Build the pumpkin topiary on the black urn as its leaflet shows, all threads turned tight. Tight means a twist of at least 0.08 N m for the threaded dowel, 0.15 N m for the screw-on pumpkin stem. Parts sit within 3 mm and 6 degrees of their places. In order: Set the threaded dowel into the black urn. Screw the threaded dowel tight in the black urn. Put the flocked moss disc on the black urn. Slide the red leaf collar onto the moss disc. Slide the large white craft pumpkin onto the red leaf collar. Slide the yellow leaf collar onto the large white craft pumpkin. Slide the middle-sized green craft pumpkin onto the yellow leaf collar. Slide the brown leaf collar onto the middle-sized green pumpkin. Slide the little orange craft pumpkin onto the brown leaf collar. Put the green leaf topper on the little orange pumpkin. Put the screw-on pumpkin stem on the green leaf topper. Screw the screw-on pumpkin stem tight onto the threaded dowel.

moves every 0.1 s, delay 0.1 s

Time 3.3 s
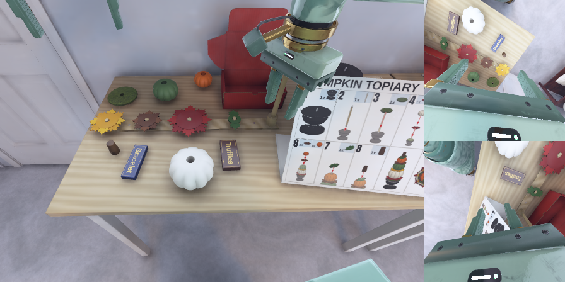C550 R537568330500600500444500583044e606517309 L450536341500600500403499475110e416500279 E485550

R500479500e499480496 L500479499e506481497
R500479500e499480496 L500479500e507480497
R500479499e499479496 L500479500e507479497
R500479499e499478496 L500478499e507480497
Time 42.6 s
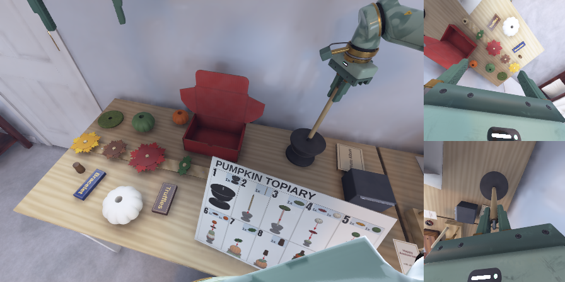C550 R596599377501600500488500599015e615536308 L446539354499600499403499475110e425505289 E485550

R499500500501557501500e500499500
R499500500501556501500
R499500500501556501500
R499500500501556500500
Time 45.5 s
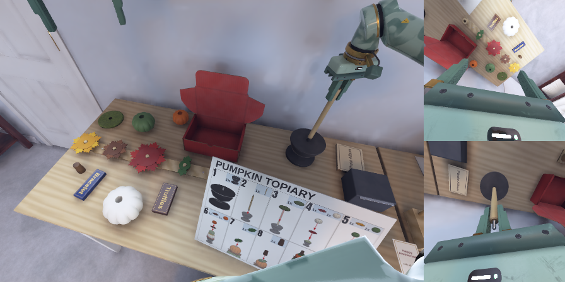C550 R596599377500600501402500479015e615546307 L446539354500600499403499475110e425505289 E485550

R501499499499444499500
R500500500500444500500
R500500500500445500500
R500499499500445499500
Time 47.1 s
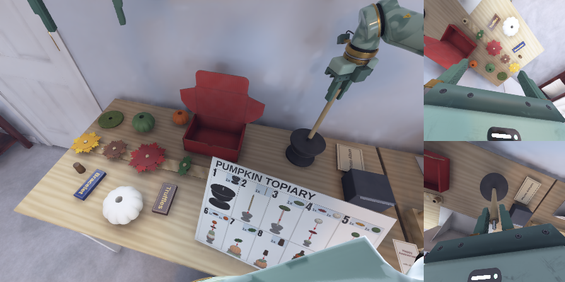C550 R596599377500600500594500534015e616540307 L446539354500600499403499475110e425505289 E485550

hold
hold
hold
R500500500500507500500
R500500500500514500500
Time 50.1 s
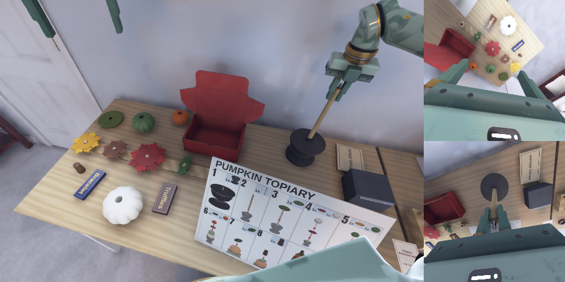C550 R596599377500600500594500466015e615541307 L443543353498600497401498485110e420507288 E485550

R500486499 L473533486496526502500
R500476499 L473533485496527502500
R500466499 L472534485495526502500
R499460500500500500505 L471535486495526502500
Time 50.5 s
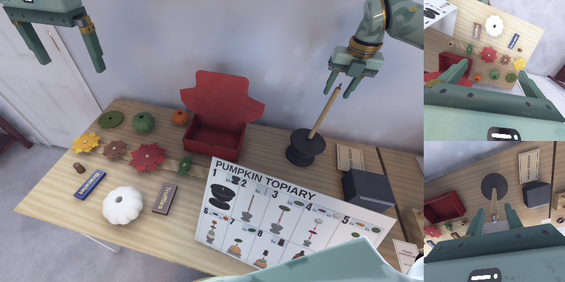C550 R596594377500600500594500466044e616539307 L432558347494600493403496524110e406517286 E485550

R493465502502496501500 L472534486496526502500
R486474505506490501509 L472534486496526503500
R479484508510484502500 L472534486496526503500
R473490511512480503510 L472534486496526502500
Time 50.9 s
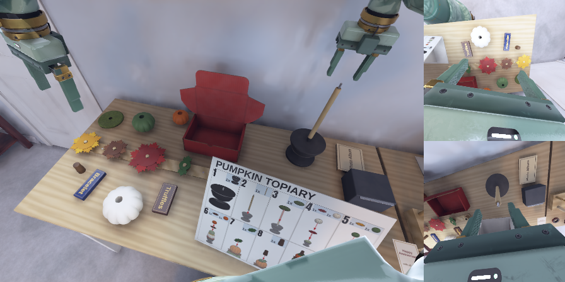C550 R593579378499600505596502473058e616534307 L420573341487599490420496560110e395529281 E485550

R470494512513479504500 L472534487496526502500e484534487
R469494512514478504509 L473533488496525503500e487533487
R469494511514478504500e502501498 L478527489496520502500e490527487
R469494511513478504510 L484519492497515502500
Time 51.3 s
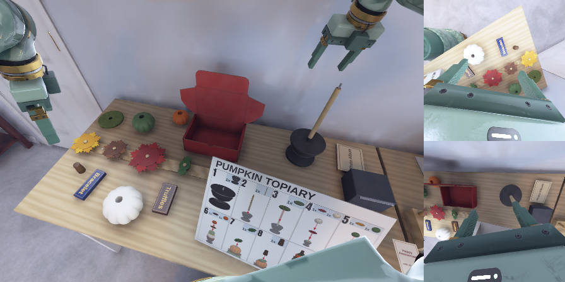C550 R581576383490597522599509505077e616535307 L408588336481598491450498586110e388544275 E485550

R469493511514478504500 L492510495499508501500
R469494511514478504509
R469493510514478504500 L500499500
R469493510514478504509
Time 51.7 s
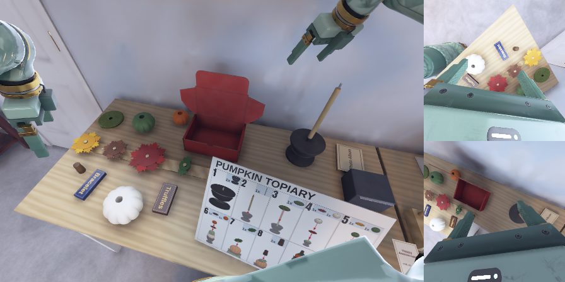C550 R567573388475590535591510539096e616536307 L403594333478597491462500593110e386549272 E485550

R469493510514478504500
R470493509513479504505
R476495507510483504500
R483496505508488503500
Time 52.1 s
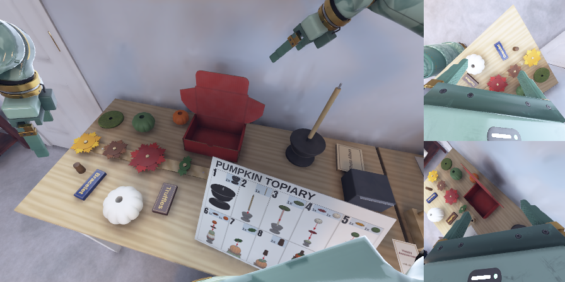C550 R553570393458581541573503568110e614539309 L403594334478597491462500593110e386549272 E485550

R491497502
hold
R500500499500499500500
hold
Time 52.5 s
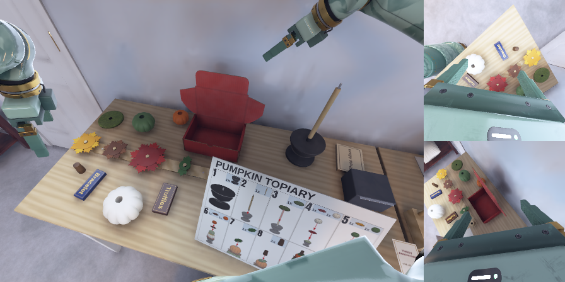C550 R548569394451577542565500576110e613540310 L403594334478597491462500593110e386549272 E485550

R500500500500500500500
hold
B501505495
R500499499 B502513485
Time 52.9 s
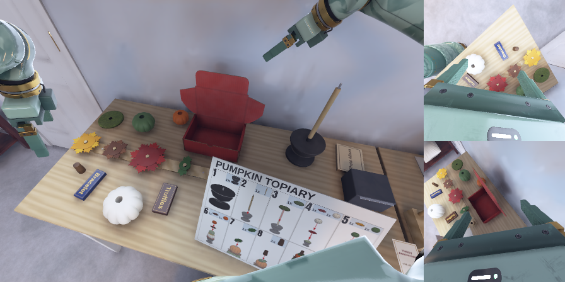C550 R549570394451577541565500576110e612540310 L403594334478597491462500593110e386549272 E485550

B503522474
B505530464
B507538455
B508545447
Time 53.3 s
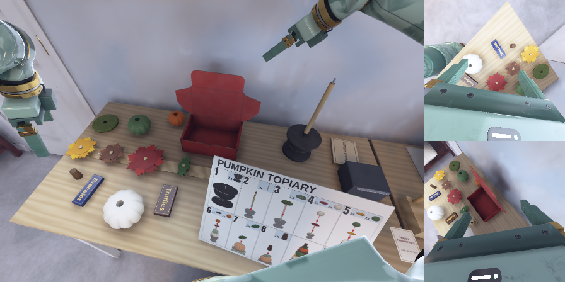C550 R548569394451577541565500576110e612540310 L403593334478597491462500592110e386549272 E485550

B509552439
B511556434
B512561429
B512562427
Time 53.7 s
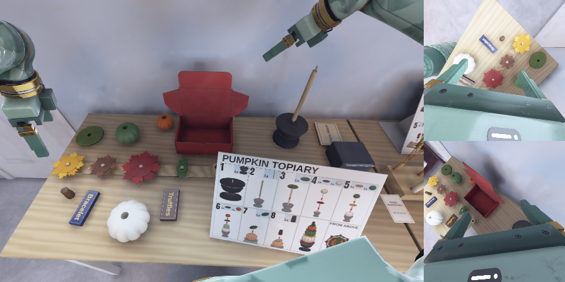C550 R548569394451577542565500576110e612540311 L403593334478597491462500592110e386549273 E485550

B513565424
B513563425
B512562426
B511559430
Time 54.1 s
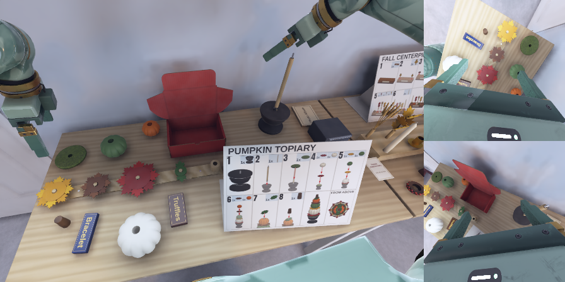C550 R549569394451577542565500576110e612540307 L403593334478597491462500592110e384549275 E485550

B511555436
B510551442
B508543449
B506536458
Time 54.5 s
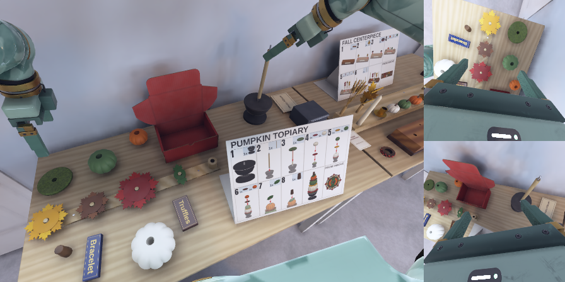C550 R549569394451577542565500576110e612540308 L403594334478597491462500592110e385549274 E485550

B504528468
B503519478
B501510488
hold
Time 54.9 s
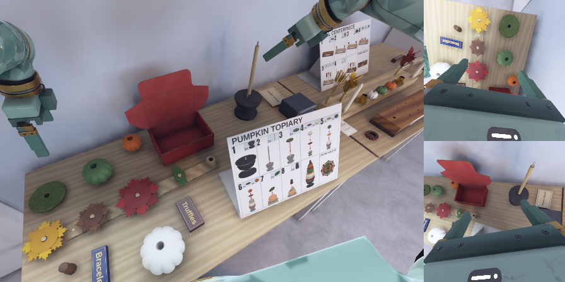C550 R549569394451577542565500576110e613540311 L403594334478597491462500593110e386549273 E485550

hold
hold
hold
L498502499500501500500
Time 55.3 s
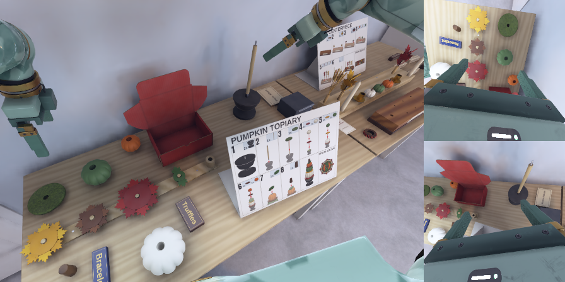C550 R548570394451577542565500576110e612540310 L403593334478597491462500593110e386549272 E485550

L493510497500506501500
L486521494501513502500
L479532491501519504500
L474539489502523505500
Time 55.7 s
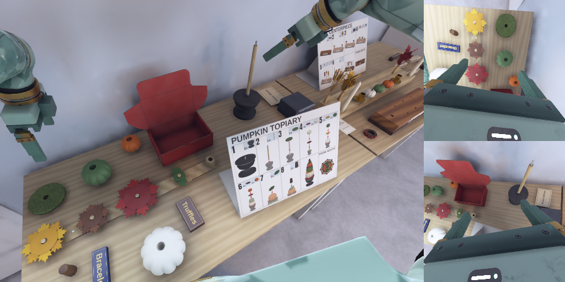C550 R548570394451577541565500576110e612540310 L400598332476597494471499596110e384554269 E485550

L473542489502525505500
L473542489502525505500
L473542489502525505500
L473542489502525505500
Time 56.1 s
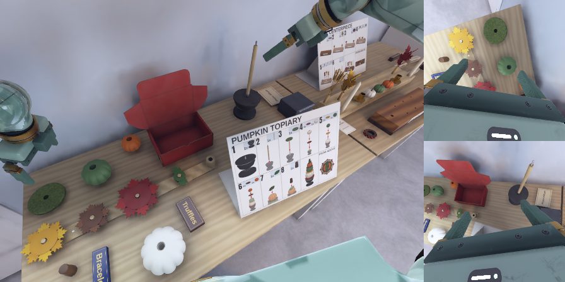C550 R549569394451577541565500576110e613540310 L389616328470595506507496600110e381568257 E485550

L474542489502525504500
L474541489502525504500
L475541489502525505500
L475542489502525505500
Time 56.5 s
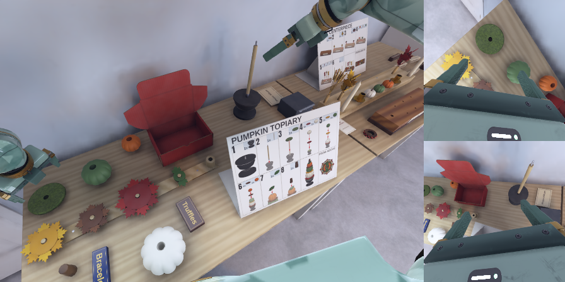C550 R549569394451577541565500576110e613540310 L377635323469593519544496590110e377574243 E485550

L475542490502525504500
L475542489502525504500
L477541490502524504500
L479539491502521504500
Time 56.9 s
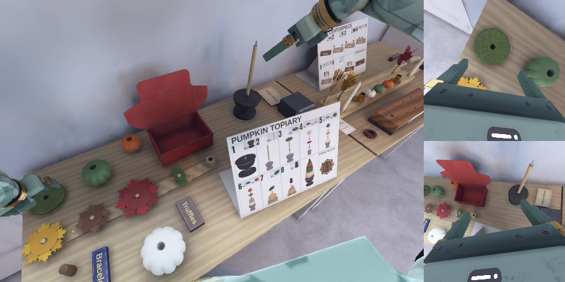C550 R549569394451577541565500576110e613540310 L367654319473591532574498567110e376576234 E485550

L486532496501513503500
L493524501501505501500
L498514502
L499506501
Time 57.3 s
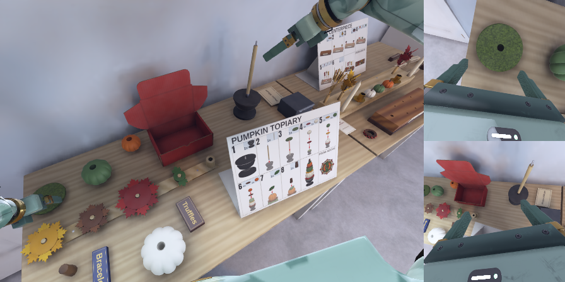C550 R549569394451577542565500576110e613540310 L360669317477589539587500549110e379580235 E485550

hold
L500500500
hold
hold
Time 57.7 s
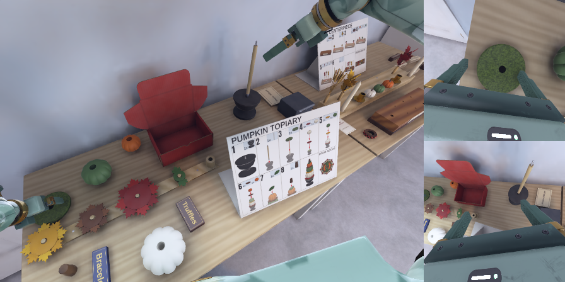C550 R549569394451577542565500576110e613540310 L360670317477589539587500550110e379581235 E485550

hold
L501499499
L506497496
L512495492
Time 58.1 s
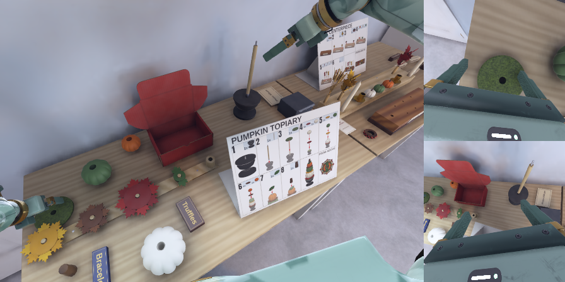C550 R549569394451577542565500576110e612540310 L360670317477589539587500550110e379581235 E485550

L518496488500498500500
L521498487500496500500
L518501489500495500500
L512502492500495500500
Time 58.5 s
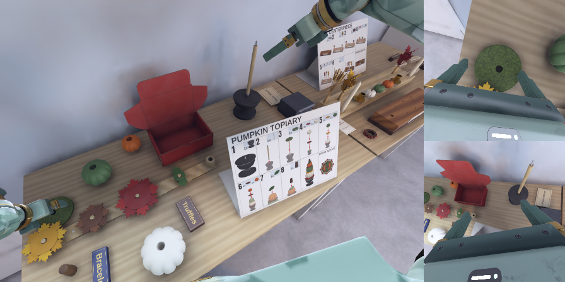C550 R549569394451577542565500576110e612540310 L367668313476589539585500553110e378580230 E485550

L507502496500497499500
L503501498500498499500
hold
hold
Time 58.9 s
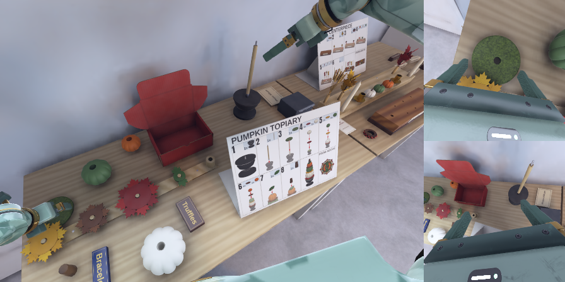C550 R549569394451577541565500576110e612540310 L370669310474589537582500557110e378581229 E485550

hold
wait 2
L505497495
L510495490
L510498489500501501500
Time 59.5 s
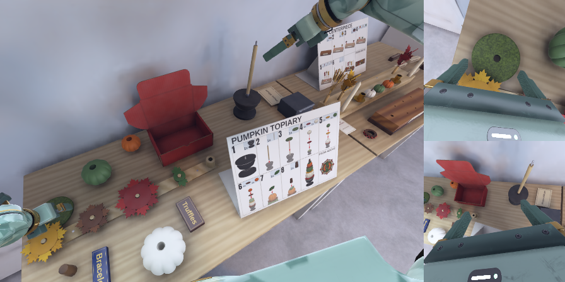C550 R549570394451577541565500576110e613540310 L372668309475589537582499557110e378581228 E485550

L508503491
L506504495
L503502498
hold
